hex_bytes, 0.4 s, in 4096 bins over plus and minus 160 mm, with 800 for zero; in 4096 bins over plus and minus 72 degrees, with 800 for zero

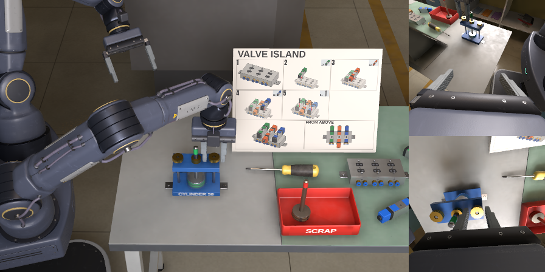R 21 1121 1131, 0 100 0, 100 0 -5, 37. L -208 1058 1421, 35 65 -67, -91 6 -41, 110. Base. Camera 2037, 0 68 73, 100 0 0

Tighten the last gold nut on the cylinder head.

7F88067FF802803267A92800800800800800800000800800800
